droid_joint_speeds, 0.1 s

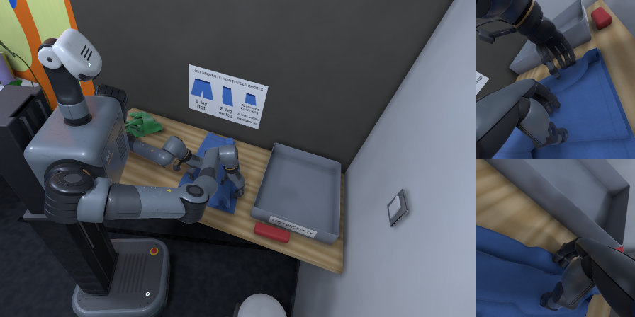R joints 76 9 -88 73 64 -77 107, 533 143 32, -35 15 -92, 85 -36 -38, 62, tips 17 7 124, 27 86 124, 6 86 125, -16 86 121. L joints -21 30 -33 137 -15 -77 47, 389 189 44, 1 2 -100, -99 -14 -1, 39, tips 17 -19 123, 26 -75 124, 6 -74 124, -15 -75 121. Torso joints 669. Base. Camera 379 -615 954, 16 71 -69, 99 -9 14

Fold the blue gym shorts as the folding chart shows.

[0.00, 0.00, 0.00, 0.00, 0.00, 0.00, 0.00, 0.35, 0.000, 0.000, 0.000, 0.000, 0.000, 0.000, 0.000, 0.000, 0.000, 0.000, 0.000, 0.000, -0.02, 0.27, 0.14, 0.07, 0.47, 0.29, -0.41, 0.59, 0.000, 0.000, 0.000, 0.000, 0.000, 0.000, 0.000, 0.000, 0.000, 0.000, 0.000, 0.000, 0.000, 0.000, 0.000, 0.00]
